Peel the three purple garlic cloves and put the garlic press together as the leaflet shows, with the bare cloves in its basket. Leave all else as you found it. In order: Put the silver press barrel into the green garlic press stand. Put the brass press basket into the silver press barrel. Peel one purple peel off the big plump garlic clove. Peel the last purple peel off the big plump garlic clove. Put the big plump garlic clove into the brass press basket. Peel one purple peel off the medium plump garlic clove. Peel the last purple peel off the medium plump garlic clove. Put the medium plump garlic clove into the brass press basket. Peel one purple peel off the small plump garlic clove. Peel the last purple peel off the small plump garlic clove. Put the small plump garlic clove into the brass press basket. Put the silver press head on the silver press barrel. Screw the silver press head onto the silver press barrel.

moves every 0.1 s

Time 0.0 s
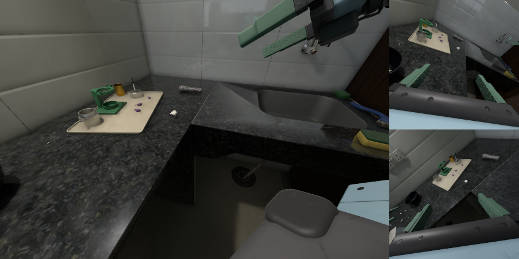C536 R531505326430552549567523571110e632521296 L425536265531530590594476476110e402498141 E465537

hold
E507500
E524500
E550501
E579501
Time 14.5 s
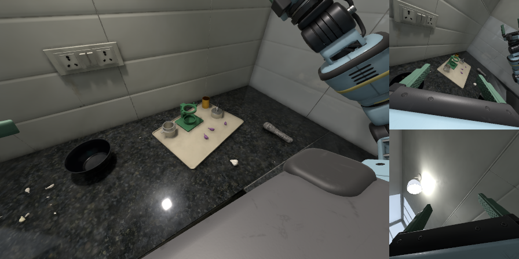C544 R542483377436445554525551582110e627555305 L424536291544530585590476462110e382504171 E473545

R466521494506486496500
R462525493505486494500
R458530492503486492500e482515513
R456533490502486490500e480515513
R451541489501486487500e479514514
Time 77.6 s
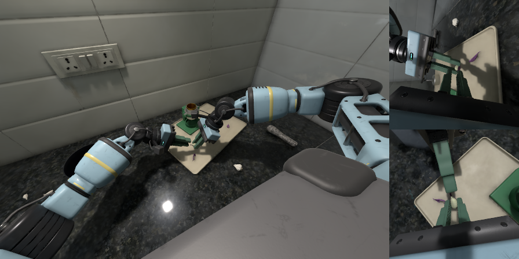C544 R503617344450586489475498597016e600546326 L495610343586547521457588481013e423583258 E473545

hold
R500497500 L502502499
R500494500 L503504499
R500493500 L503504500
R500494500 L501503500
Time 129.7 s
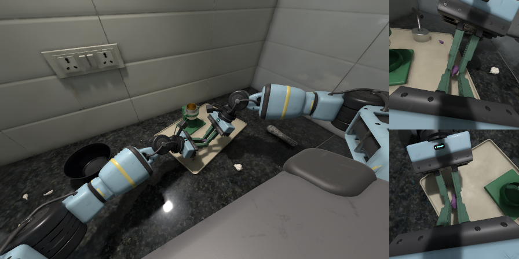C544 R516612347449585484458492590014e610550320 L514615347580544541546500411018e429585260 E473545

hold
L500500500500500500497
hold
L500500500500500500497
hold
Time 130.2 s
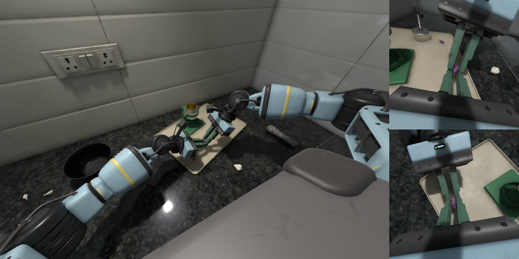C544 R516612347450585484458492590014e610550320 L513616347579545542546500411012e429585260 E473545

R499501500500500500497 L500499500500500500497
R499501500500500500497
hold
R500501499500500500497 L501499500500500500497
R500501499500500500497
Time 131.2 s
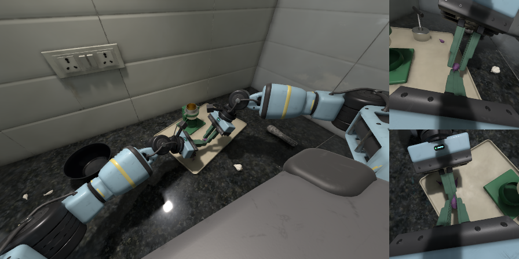C544 R516611347449585484458492590014e610550320 L513616347579545542546500411000e429585259 E473545

hold
R500500500500500500497
R500501500500500500497
R500500500500500500497
R500500500500500500497
R500500500500500500497 L497499499
R500500500500500500497 L490496495
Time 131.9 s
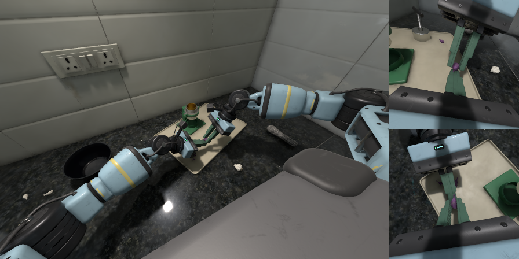C544 R516611348450585484458492590014e610550320 L513616347579545542546500411000e428585259 E473545

R499500500500500500497 L484493493499501500509
R499500500500500500497 L484490496497505500500
R500500500500500500497 L489489501495509500508
R501500500500500500497 L494491504495509500500
R501500500500500500497 L498494504499509501500
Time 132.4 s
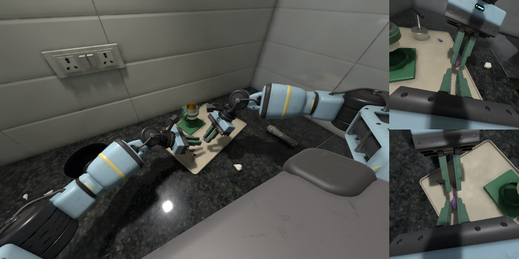C544 R516611347450585484458492590014e610550320 L506611346583547531537495407013e426582260 E473545

R500500500500500500497 L499497502510511504500
R500500500500500500497 L500498501523515507500
R500500500500500500497 L500500500534519510500
R500500500500500500497 L500500500541522512500
R500500500500500500497 L500500500543523513500
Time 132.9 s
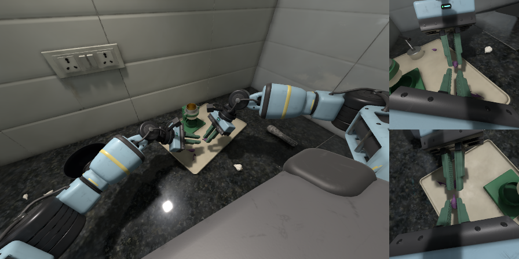C544 R516611348450585484458492590014e610550320 L506610346584547526505542409013e429582261 E473545

R500500500500500500497 L500500500543523513500
R500500500500500500497 L500500500544524513500
R500500500500500500497 L500500500541522513500
R500500500500500500497 L500500500532517510500
R500500500500500500497 L501500500522512507500
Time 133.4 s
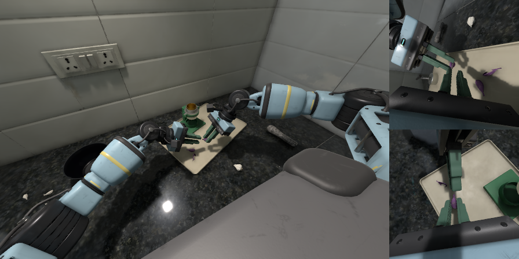C544 R516611348450585484458492590014e610550320 L506610346584547527462587467013e430584261 E473545

R500500500500500500497 L503498501511507503500
R500500500500500500497 L505495502
R500500500500500500497 L506493503
R500500500500500500497 L505495502
R500500500500500500497 L503497501
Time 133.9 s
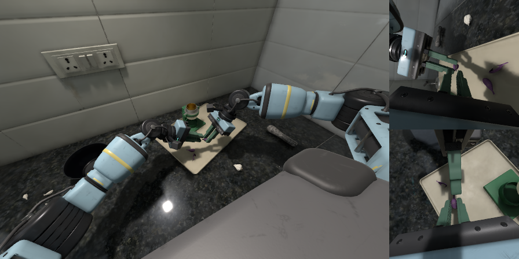C544 R516611348450585484458492590014e610550320 L508608347585547526458588478013e432583262 E473545

R500500500500500500497
R500500500500500500497
R500500500500500500497
R500500500500500500497
R500500500500500500497 L502500501
R500500500500500500497 L503500501
R500500500500500500497 L504500501
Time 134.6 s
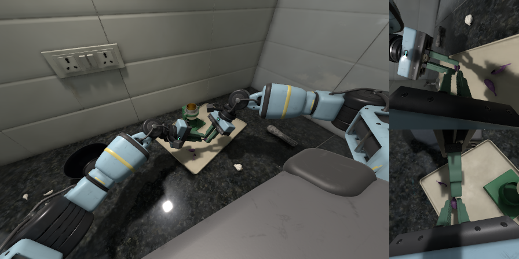C544 R516611348450585484458492590014e610550320 L509607347585547526458588478013e433582262 E473545

R500500500500500500497 L503501501
R499500500500500500497 L503502501
R499500499500500500497 L504502501
hold
hold
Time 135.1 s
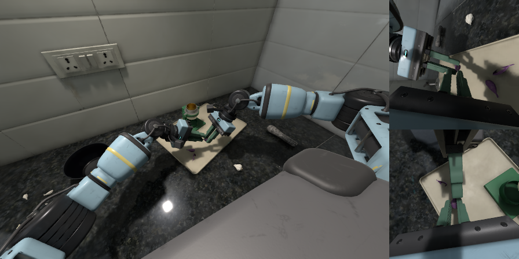C544 R516612347450585484458493590014e610550320 L510608348584547526458588478013e434582263 E473545

R498498500500500501497 L502502499
R498498500500500501497 L502504499
R498498500500500501497 L502505499
L502505500
hold
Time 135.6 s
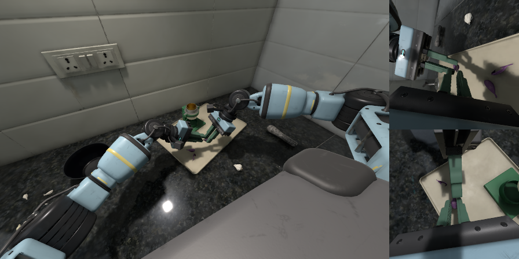C544 R516611348450585484458493591014e610550320 L510609348584547526458588478013e434583262 E473545

R497499499500500501497 L503502499500500500500
R497499499500500501497 L503501499
R497499499500500501497
R497499500500499501497
R497499500500499501497 L504499500
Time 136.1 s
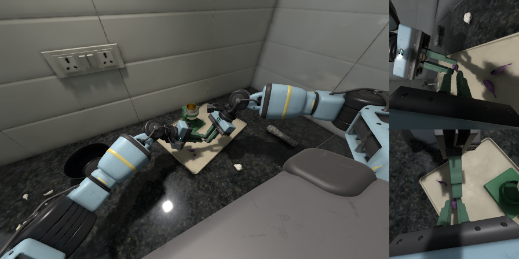C544 R516611348450585484458492590014e610550320 L510609348584547527458588478013e434583262 E473545

R497499499500500501497 L505497500
L505497500
hold
R497499500500500502497
R497499500500500502497
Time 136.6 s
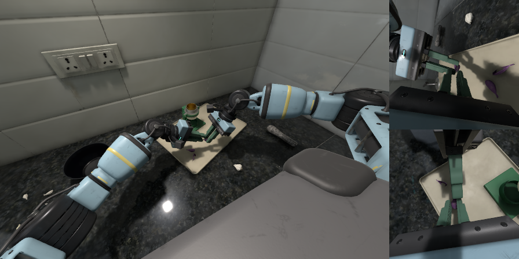C544 R516612348450585484458492591014e610550320 L510608348584547527458588478013e434582263 E473545

R498498499
R498498499500499501497
R497498499500499501497
R499500500500500500497
hold
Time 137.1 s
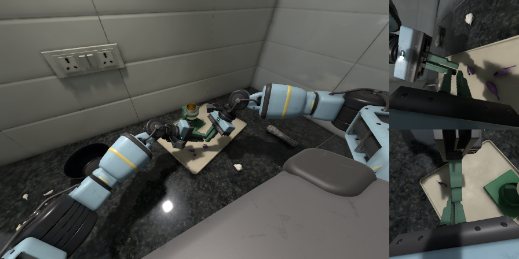C544 R516611347449585484458492590006e610550320 L511609348584547526458588478013e434582263 E473545

R500500500500500500497
hold
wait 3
L501500500
L502501501
L503502501
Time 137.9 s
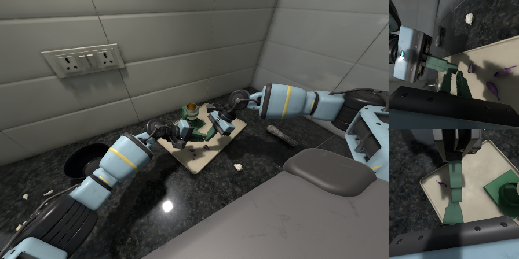C544 R516611347450585484458492590000e610550320 L512609348584547526458588478013e435582263 E473545

hold
L503501500
L504502501
hold
hold
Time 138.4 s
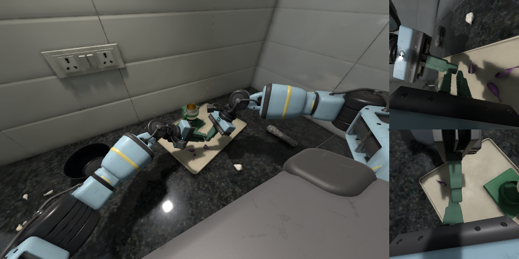C544 R516612348450585484458492590000e610550320 L512609348584547526458588478013e436582263 E473545

L502501500
hold
R498499498500500501500 L501500500500500500506
R502501496500503502500 L495497498
R506504493499507502506 L490492496500500500505
R507504494499512502500 L485492495
R504503495499515503505 L485492496
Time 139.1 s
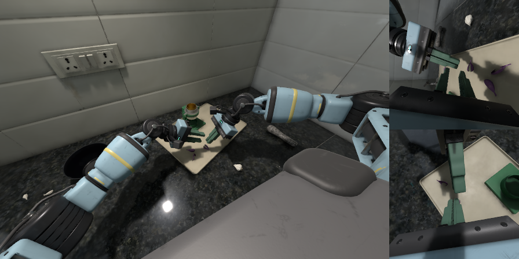C544 R518613346447584489468492594002e614550317 L508607347584547526458588478023e431582262 E473545

R503504496498516504500 L491495498
R502504496498517504504
R502503496499517503500
R502502496499517503503 L500500500
R502503496498517504500
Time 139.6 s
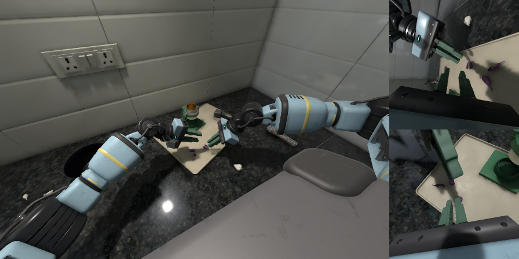C544 R519614344441580506500493600008e620550312 L506606346584547526458588478023e429582261 E473545

R502503496498517504500
R502503496499516503500
R503503496499516503504
R503504496498517504500
R502505496498517504500
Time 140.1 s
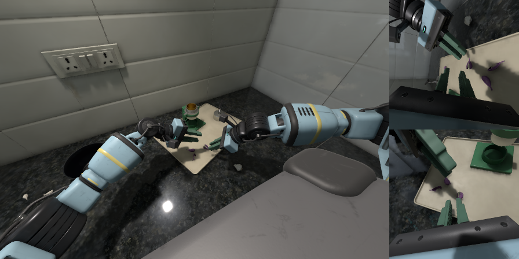C544 R521616342440577523531496595012e624551308 L506606346584547526458588478023e429582261 E473545

R502507498498517503500
R502508499499516503500
R501508500499513503500
R500507501499510502500
R500504501
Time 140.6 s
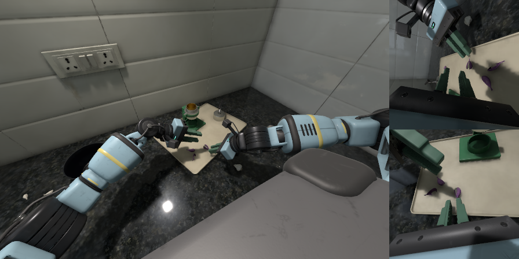C544 R522620341444574536555500584012e624555307 L506606346584547526458588478023e429582261 E473545

hold
hold
R499503504500503500500e497499504
R497505508500506501500
R496506508500505500500
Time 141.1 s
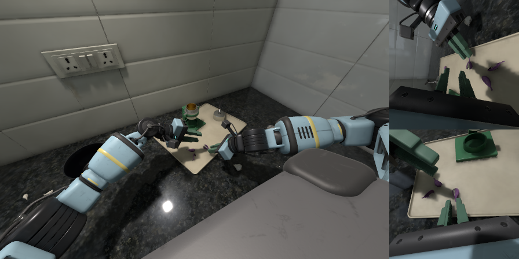C544 R521622343445574540559500581012e622555309 L506606346584547526458588478023e429582261 E473545

R497506505500503500500
R498505503
R498505503
hold
R499501500
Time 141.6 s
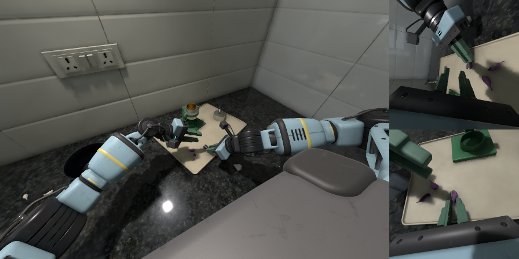C544 R520624345446574541561500579012e620557310 L506606346584547526458588478023e429582261 E473545

R500501500500500499488
hold
hold
R499501499
hold
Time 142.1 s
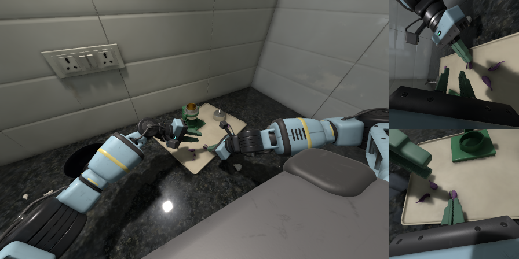C544 R520624345447574542561500579001e620557310 L506606346584547526458588478023e429582261 E473545

hold
hold
hold
R499495499497500501500
R498490499493500503500
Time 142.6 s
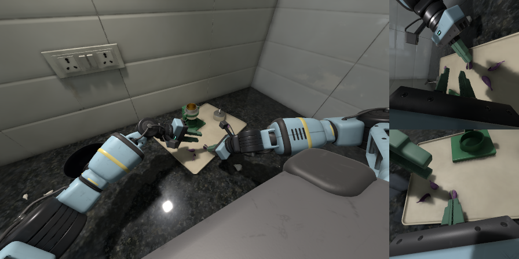C544 R520623345447574540562501579001e621557310 L506606346584547526458588478023e429582261 E473545

R498490500489501504500
R498493501485501505500
R498495500483501506500
R498496500483502507500
R498497500483502507500
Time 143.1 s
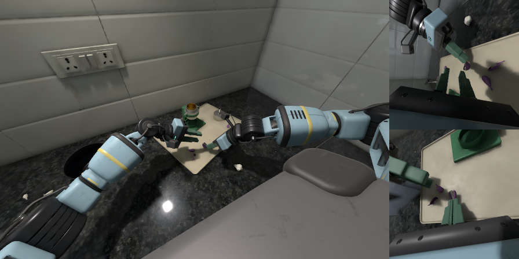C544 R519620344440577521562528573000e621553310 L506606346584547526458588478023e429582261 E473545

R498497500483502506500
R497496500483501506500
R497497500483501507500
R498497499483502507500
R498497499482502506500
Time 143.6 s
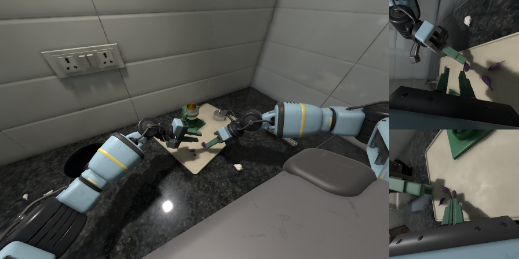C544 R517618344431572499558557558000e620554311 L506606346584547526458588478023e429582261 E473545

R497496499482501506500 L500501498499496499500
R497496500483501507500 L498502497497491499500
R497496500483502507500 L496504496495488499500
R497496500483502506500e493505505 L497504495495486499500
R497496500483501506500e493505505 L497505495495484499500
